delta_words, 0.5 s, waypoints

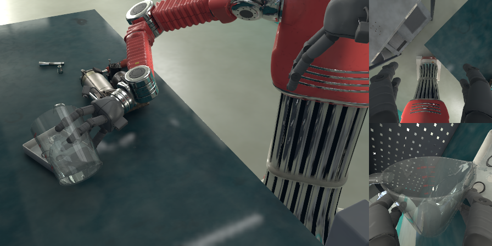R -260 581 714, -65 25 -72, -15 88 44, 113, tips 18 -62 147, 18 67 147, -18 61 147, -18 -60 147. L 253 332 562, 0 100 0, -96 0 29, 126, tips 18 74 147, 18 -74 147, -18 -74 147, -18 74 147. Camera 685, 0 59 81, 100 0 0

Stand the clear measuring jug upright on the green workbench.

R right 9 up 30 near 18 tipaway 25 ccw 5 tipleft 19 close 15t500526502i499456501m499457498r499540498 L right 0 tipaway 0
